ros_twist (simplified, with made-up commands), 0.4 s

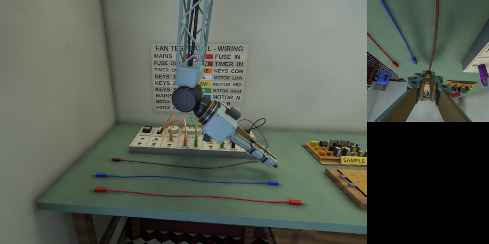R 126 -587 65, -81 12 -58, -17 -99 3, 11. Base. Camera 361 2 416, 8 -93 -36, -100 -8 1

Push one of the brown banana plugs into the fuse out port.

twist: {linear: {x: 0.064, y: -0.006, z: 0.099}, angular: {x: -0.19, y: -0.50, z: -0.45}}
gripper: {position: 0.000}
cmd_vel: {linear: {x: 0.000, y: 0.000}, angular: {z: 0.000}}
